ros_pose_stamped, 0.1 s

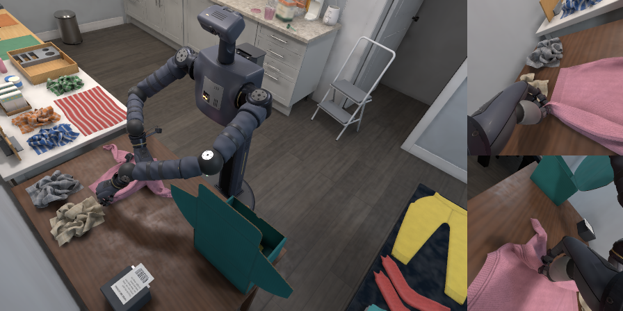R 476 -30 48, 16 -2 -99, 17 99 0, 0, tips 15 39 125, 22 52 126, 8 52 126, -13 47 122, -28 49 109. L 659 -22 44, -3 -4 -100, -74 67 0, 0, tips 17 -49 122, 19 -64 125, 5 -44 124, -13 -51 122, -28 -53 110. Base. Camera 877 757 1057, -56 -43 -71, -69 72 11
right_pose: {position: {x: 0.4756, y: -0.0297, z: 0.0480}, orientation: {x: 0.084, y: 0.993, z: -0.005, w: 0.079}}
right_gripper: {position: 0.0000}
right_thumb: {thumb_x: 0.0145, thumb_y: 0.0390, thumb_z: 0.1253}
right_index: {index_x: 0.0222, index_y: 0.0517, index_z: 0.1261}
right_middle: {middle_x: 0.0078, middle_y: 0.0525, middle_z: 0.1260}
right_ring: {ring_x: -0.0129, ring_y: 0.0472, ring_z: 0.1216}
right_little: {little_x: -0.0279, little_y: 0.0492, little_z: 0.1090}
left_pose: {position: {x: 0.6589, y: -0.0218, z: 0.0438}, orientation: {x: 0.408, y: -0.913, z: 0.011, w: 0.023}}
left_gripper: {position: 0.0000}
left_thumb: {thumb_x: 0.0174, thumb_y: -0.0492, thumb_z: 0.1224}
left_index: {index_x: 0.0193, index_y: -0.0639, index_z: 0.1247}
left_middle: {middle_x: 0.0045, middle_y: -0.0444, middle_z: 0.1236}
left_ring: {ring_x: -0.0128, ring_y: -0.0508, ring_z: 0.1217}
left_little: {little_x: -0.0279, little_y: -0.0528, little_z: 0.1096}
base: {forward: 0.0000, left: 0.0000, turn_left: 0.000}

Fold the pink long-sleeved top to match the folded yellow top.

right_pose: {position: {x: 0.4757, y: -0.0436, z: 0.0409}, orientation: {x: 0.114, y: 0.990, z: -0.007, w: 0.078}}
right_gripper: {position: 0.0003}
right_thumb: {thumb_x: 0.0212, thumb_y: 0.0854, thumb_z: 0.0978}
right_index: {index_x: 0.0179, index_y: 0.0253, index_z: 0.1125}
right_middle: {middle_x: 0.0052, middle_y: 0.0389, middle_z: 0.1184}
right_ring: {ring_x: -0.0129, ring_y: 0.0480, ring_z: 0.1215}
right_little: {little_x: -0.0278, little_y: 0.0499, little_z: 0.1090}
left_pose: {position: {x: 0.6587, y: -0.0314, z: 0.0376}, orientation: {x: 0.388, y: -0.921, z: 0.011, w: 0.023}}
left_thumb: {thumb_x: 0.0214, thumb_y: -0.0829, thumb_z: 0.0999}
left_index: {index_x: 0.0197, index_y: -0.0423, index_z: 0.1164}
left_middle: {middle_x: 0.0050, middle_y: -0.0368, middle_z: 0.1186}
left_ring: {ring_x: -0.0128, ring_y: -0.0512, ring_z: 0.1218}
